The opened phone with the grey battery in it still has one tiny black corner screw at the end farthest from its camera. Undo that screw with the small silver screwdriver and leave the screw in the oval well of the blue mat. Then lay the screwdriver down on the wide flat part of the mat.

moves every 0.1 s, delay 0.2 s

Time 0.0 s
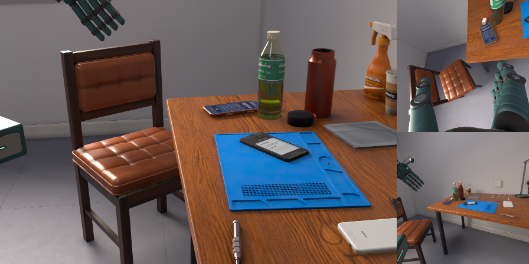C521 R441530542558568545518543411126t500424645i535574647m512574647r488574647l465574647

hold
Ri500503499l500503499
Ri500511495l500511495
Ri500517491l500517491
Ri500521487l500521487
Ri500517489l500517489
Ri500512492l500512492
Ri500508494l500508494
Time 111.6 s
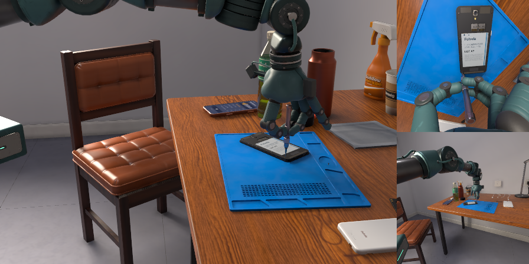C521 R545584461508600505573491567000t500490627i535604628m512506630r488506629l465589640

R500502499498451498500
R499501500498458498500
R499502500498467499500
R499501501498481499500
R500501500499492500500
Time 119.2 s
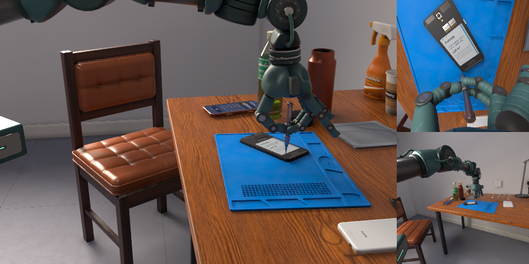C521 R545582461508600500600492500000t500490627i535604628m512506630r488506630l465589640

R500500501500556499500
R500501501501555499500
R499500501502555498500
R499500500502555497500
R499500500502554497500
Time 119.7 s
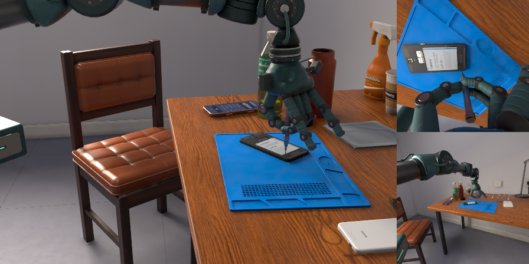C521 R545583461506600494556492418000t500490627i535604628m512506630r488506630l465589640

R499500500502546498500
R500500500502535498500
R500500500502520499500
hold
hold
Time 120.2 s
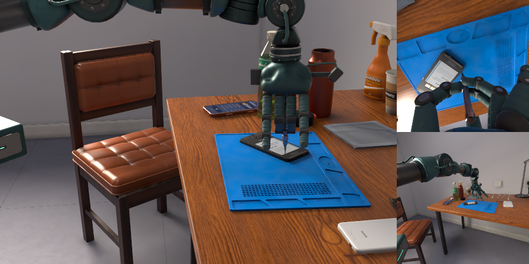C521 R545583461505600493476494403000t500490627i535604628m512506630r488506630l465589640

hold
R500501500
R500502500
R500503500
R500503500
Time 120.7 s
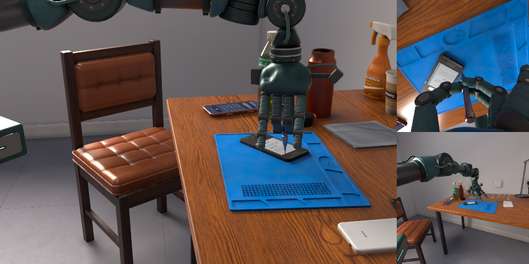C521 R545583461504600494470496405000t500490627i535604628m512506630r488506630l465589640

R500503500
R500503500499499500500
R500502500499490500500
R501502501498478501500
R501502500498465502500
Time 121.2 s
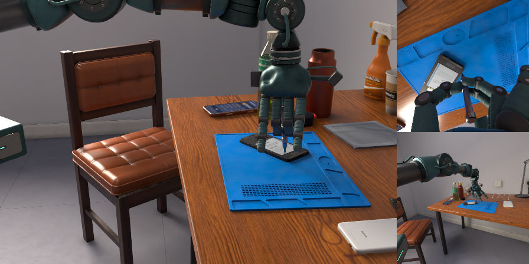C521 R545584461505600493472495404000t500490627i535604628m512506630r488506630l465589640

R500502501497456503500
R500501499497451502500
R500501501498450502500
R500501499498449502500
R500502499498449502500
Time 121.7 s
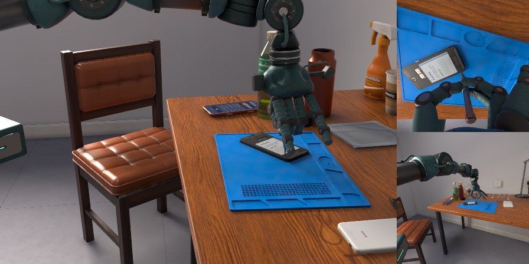C521 R545584461506600493538491408000t500490627i535604628m512506630r488506629l465589640

R500502499499449501500
R500502499500450501500
R500501498500450501500
R500501498500450501500
R500502498500450500500
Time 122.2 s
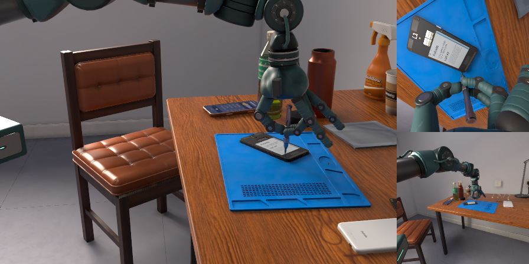C521 R545584461508600497595491470000t500490627i535604628m512506630r488506629l465589640

R501502498501450500500
R500501499500449500500
R500502499500449499500
R500501500499450499500
R500502498499450499500
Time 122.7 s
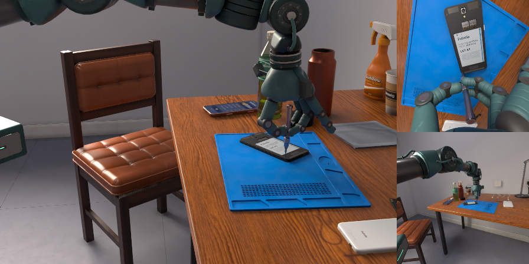C521 R545584461508600504584492553000t500490627i535604628m512506630r488506629l465589640

R500502501498450498500
R499502500498451498500
R499501501498457498500
R500501500498467499500
R500501500499481499500
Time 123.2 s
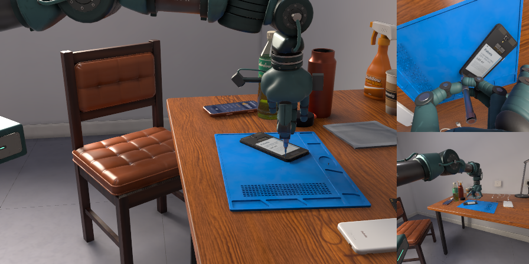C521 R545584461506600507515492599000t500490627i535604628m512506630r488506629l465590640

hold
R500498500
R500496500500503500500
R500496500501513501500
R500496500502526502500
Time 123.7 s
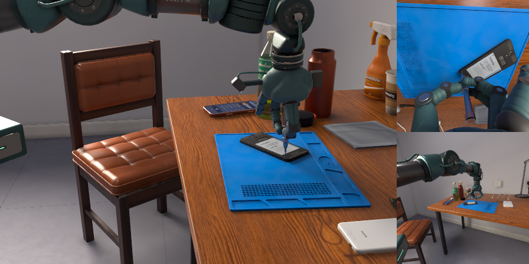C521 R545584461505600507491494599000t500490627i535604628m512506630r488506630l465589640

R500498499502540502500
R500499500502550502500
R500500500502555502500
R501500500502556502500
R500500501501555501500
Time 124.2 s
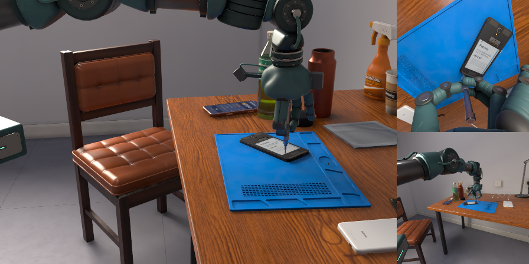C521 R545583461507600506549491587000t500490627i535604628m512506630r488506630l465589640

R500500502501556501500
R500499502500556500500
R500500501500556500500
R500499502500555500500
R500500502500555500500
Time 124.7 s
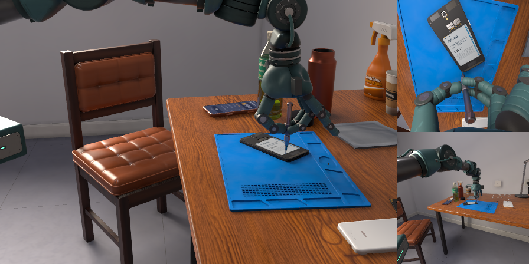C521 R545583461509600501599491509000t500490627i535604628m512506630r488506630l465589640

R500500502500556499500
R500501502500556499500
R500500500501556498500
R500501500502555498500
R499499500502555497500
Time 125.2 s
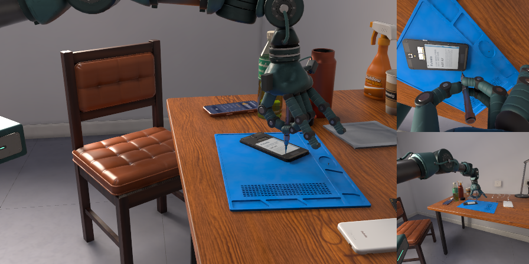C521 R545583462507600494564491424000t500490627i535604628m512506630r488506630l465589640

R499500501503554498500
R499499500503546498500
R500501499502536498500
R500500500501520499500
hold
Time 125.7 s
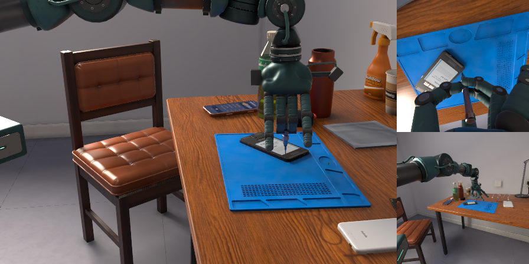C521 R545582461505600493481494402000t500490627i535604628m512506630r488506630l465589640

hold
R500500500500500500500
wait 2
R500501500
R500502500501500500500
R500503500
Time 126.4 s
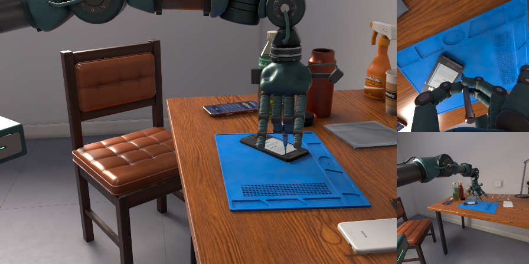C521 R545583461504600493470495405000t500490627i535604628m512506630r488506630l465589640

R499503500
R499503500
R500502500500498500500
R501502500499490500500
R501502500498478501500
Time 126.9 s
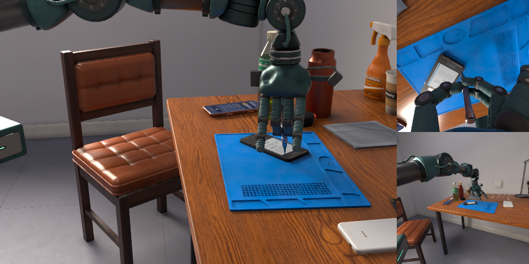C521 R544584461504600494470496405000t500490627i535604628m512506630r488506630l465589640

R500502500497466502500
R500502500497456502500
R500501500497451502500
R500501500497449503500
R501501500498449502500
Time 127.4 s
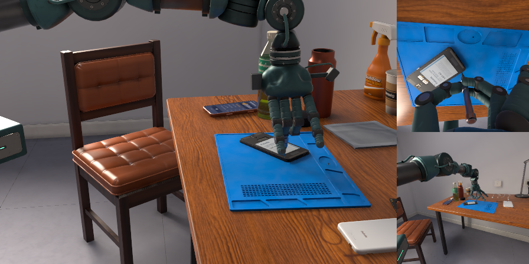C521 R545584461506600493520492402000t500490627i535604628m512506630r488506629l465590640

R501502500499450502500
R500501498499450502500
R500501499499449501500
R500501498500449501500
R500501499500450501500
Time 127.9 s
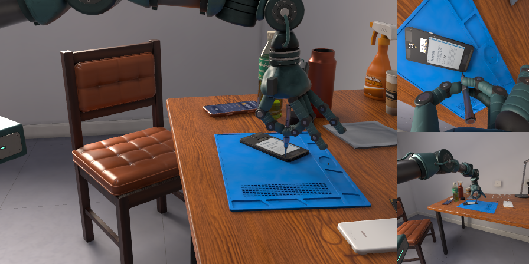C521 R545584461507600495588492453000t500490627i535604628m512506630r488506629l465590640

R500502499500450500500
R500501498500450500500
R500501498500450500500
R500502499500449499500
R500501499500450499500
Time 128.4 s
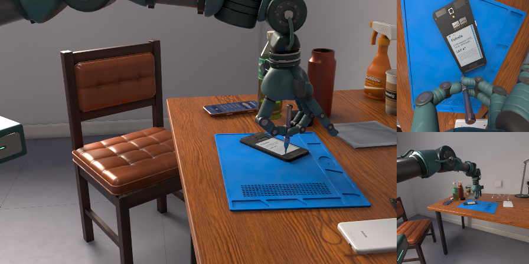C521 R545584461508600502593492537000t500490627i535604628m512506630r488506629l465590640

R500501499499450499500
R500501500499450499500
R499502500498451498500
R500502500498458498500
R499501501498467498500
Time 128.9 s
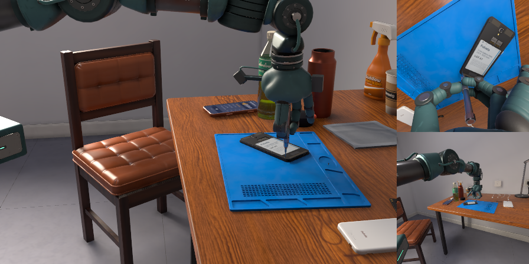C521 R545584461506600507531492595000t500490627i535604628m512506630r488506629l465590640

R500501500499480499500
hold
R500499500
R500496500500503501500
R500495500501513501500
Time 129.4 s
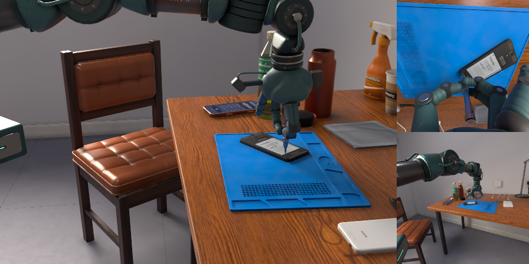C521 R545584461506600507491494599000t500490627i535604628m512506630r488506629l465589640

R501497499502526501500
R500498499502541502500
R500499500502550502500
R500499501502555502500
R500500501501556502500
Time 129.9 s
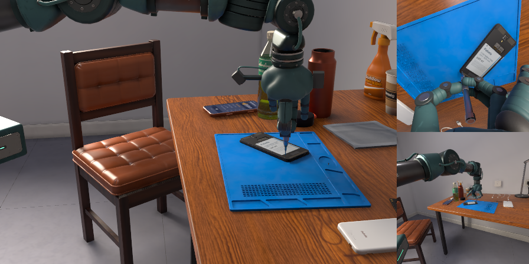C521 R545583460506600507532492594000t500490627i535604628m512506630r488506630l465589640

R500501501501556501500
R500499502500556501500
R500499501500556500500
R500500502500556500500
R500499502500556499500
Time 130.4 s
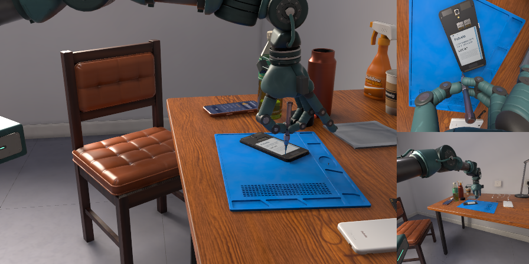C521 R545582461508600501596492527000t500490627i535604628m512506630r488506630l465589640

R500500502500556500500
R500501501500556499500
R500501501501555498500
R500499501501555498500
R500500500502556498500
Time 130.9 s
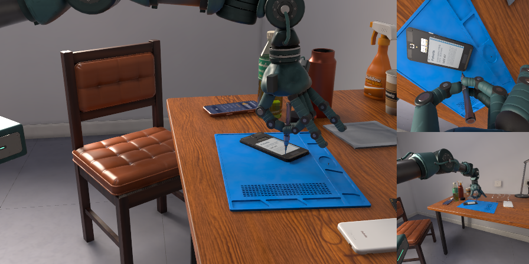C521 R545583461507600494577491437000t500490627i535604628m512506630r488506630l465589640

R499501501503556498500
R499500499503554497500
R500499500502545498500
R500500500502534498500
R499501500502520499500
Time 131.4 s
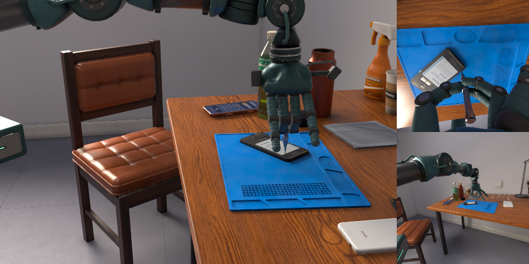C521 R545583461505600493494494400000t500490627i535604628m512506630r488506630l465589640

hold
hold
hold
R500500500
R500502500
hold
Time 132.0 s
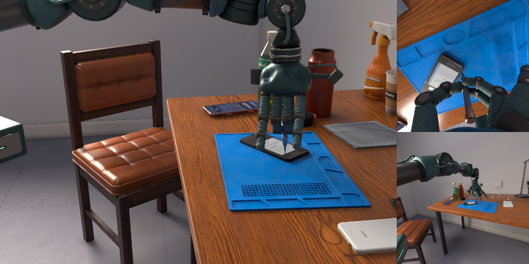C521 R545583461504600494470496405000t500490627i535604628m512506630r488506630l465590640

R500503500
R500503500
R500503500
R500502500
hold
